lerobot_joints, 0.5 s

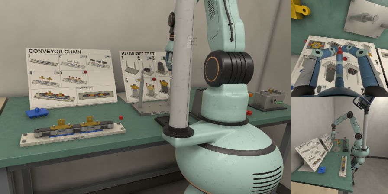R joints 9 15 103 1 54 -83, 456 -74 198, 1 0 -100, 29 96 0, 10, tips 0 -12 146, 12 7 146, -11 7 146. Torso joints 290. Base. Camera -544 528 394, 87 -40 -31, -39 -92 7
{"j1.pos": 9.1, "j2.pos": 15.5, "j3.pos": 103.4, "j4.pos": 1.2, "j5.pos": 53.7, "j6.pos": -82.7, "grip.pos": 7, "thumb_x.pos": 0.0, "thumb_y.pos": -11.7, "thumb_z.pos": 145.8, "index_x.pos": 12.4, "index_y.pos": 6.7, "index_z.pos": 146.0, "middle_x.pos": -11.1, "middle_y.pos": 6.5, "middle_z.pos": 146.3, "t1.pos": 290.4, "forward.pos": 0.0, "left.pos": 0.0, "turn_left.pos": 0.0}

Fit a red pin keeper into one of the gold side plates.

{"j1.pos": -9.3, "j2.pos": 11.0, "j3.pos": 105.4, "j4.pos": -1.2, "j5.pos": 56.6, "j6.pos": -67.2, "grip.pos": 0, "thumb_x.pos": 0.0, "thumb_y.pos": 1.3, "thumb_z.pos": 138.8, "index_x.pos": -6.1, "index_y.pos": -2.6, "index_z.pos": 134.7, "middle_x.pos": 7.3, "middle_y.pos": -4.2, "middle_z.pos": 133.9, "t1.pos": 290.4, "forward.pos": -0.2, "left.pos": -0.2, "turn_left.pos": 0.0}
